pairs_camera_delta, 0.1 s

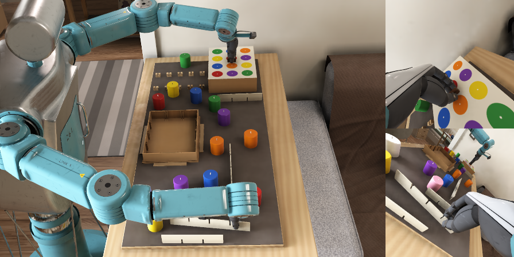R 110 237 1224, 6 78 62, 9 -63 78, 0, tips 16 40 124, 24 54 125, 7 52 125. L 142 -258 1771, 7 78 62, -3 62 -78, 6, tips 15 -37 124, 23 -58 125, 7 -58 125. Base. Camera 997, -6 -78 -62

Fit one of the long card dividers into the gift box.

R: position x=-2 y=-24 z=-19 grip=+1 thumb thumb_x=+0 thumb_y=+11 thumb_z=-4 index index_x=-1 index_y=-4 index_z=-2 middle middle_x=-1 middle_y=-5 middle_z=-2 | L: position x=+0 y=+1 z=+1 grip=+1 thumb thumb_x=+0 thumb_y=+1 thumb_z=+0 index index_x=+0 index_y=-1 index_z=+0 middle middle_x=+0 middle_y=-1 middle_z=+0 | base forward=+0 left=+0 turn_left=+0.0
